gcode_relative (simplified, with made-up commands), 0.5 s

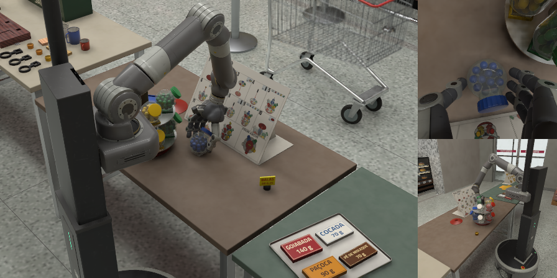R 468 219 52, -34 1 -94, -4 100 2, 87, tips 0 -56 176, 30 54 178, 0 54 178, -30 54 178. Base. Camera -460 -1587 1493, 38 72 -58, 88 -47 -1

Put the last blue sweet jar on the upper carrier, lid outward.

G91 G1 X0.0 Y-0.2 Z-1.1 A0.0 B0.0 C0.0 S62.8
M100 (thumb) 0.0 13.1 0.0
M100 (index) 0.0 -13.1 0.0
M100 (middle) 0.0 -12.7 0.0
M100 (ring) 0.0 -13.0 0.1
